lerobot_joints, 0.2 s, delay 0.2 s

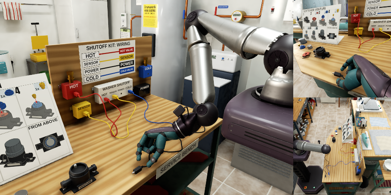R joints 17 79 32 137 -13 -64 2, 334 231 38, -2 64 -77, 100 2 0, 15, tips 14 26 125, 15 68 125, 7 44 74, -10 40 66, -21 39 60. Torso joints 824. Base. Camera -40 624 467, 64 -68 -37, -72 -69 2
{"j1.pos": 17.4, "j2.pos": 79.4, "j3.pos": 32.5, "j4.pos": 136.8, "j5.pos": -13.3, "j6.pos": -64.4, "j7.pos": 2.2, "grip.pos": 16, "thumb_x.pos": 14.4, "thumb_y.pos": 25.8, "thumb_z.pos": 124.5, "index_x.pos": 15.3, "index_y.pos": 68.5, "index_z.pos": 125.2, "middle_x.pos": 6.5, "middle_y.pos": 43.6, "middle_z.pos": 74.2, "ring_x.pos": -9.6, "ring_y.pos": 40.0, "ring_z.pos": 66.1, "little_x.pos": -21.0, "little_y.pos": 38.7, "little_z.pos": 59.9, "t1.pos": 823.7, "forward.pos": 0.0, "left.pos": 0.0, "turn_left.pos": 0.0}

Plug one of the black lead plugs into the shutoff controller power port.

{"j1.pos": 15.7, "j2.pos": 82.9, "j3.pos": 31.6, "j4.pos": 132.0, "j5.pos": -15.4, "j6.pos": -62.9, "j7.pos": 2.4, "grip.pos": 8, "thumb_x.pos": 15.4, "thumb_y.pos": 31.8, "thumb_z.pos": 124.5, "index_x.pos": 15.3, "index_y.pos": 64.5, "index_z.pos": 125.2, "middle_x.pos": 5.7, "middle_y.pos": 43.9, "middle_z.pos": 73.8, "ring_x.pos": -9.6, "ring_y.pos": 40.6, "ring_z.pos": 65.6, "little_x.pos": -20.8, "little_y.pos": 38.7, "little_z.pos": 59.8, "t1.pos": 823.8, "forward.pos": 0.1, "left.pos": 0.0, "turn_left.pos": 0.0}
